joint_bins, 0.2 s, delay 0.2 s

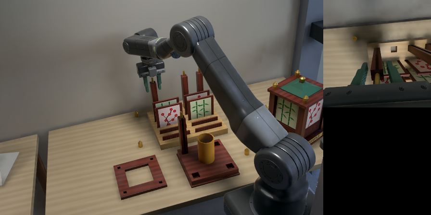R joints -20 59 43 0 78 23, 728 177 168, 0 0 -100, -5 -100 0, 44. Torso joints 450. Camera -479 452 899, 80 -20 -56, -31 -95 -10

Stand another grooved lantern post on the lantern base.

128 128 128 128 128 130 9 128
